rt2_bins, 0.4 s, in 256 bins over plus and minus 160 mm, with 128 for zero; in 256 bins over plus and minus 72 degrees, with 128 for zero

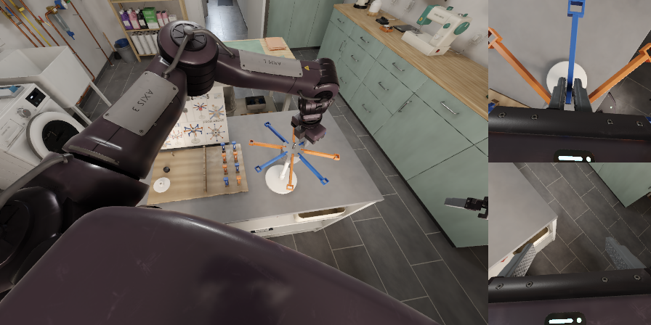R 431 -467 1224, 51 -23 -83, -12 -97 20, 110. L 584 -42 1121, 19 -14 -97, -59 -81 0, 12. Base. Head 22 57. Camera 121 22 1610, 50 20 -84, 37 -93 0

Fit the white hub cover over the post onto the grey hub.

0 128 128 128 128 128 128 0 127 128 134 128 128 128 209 128 128 128 128 128
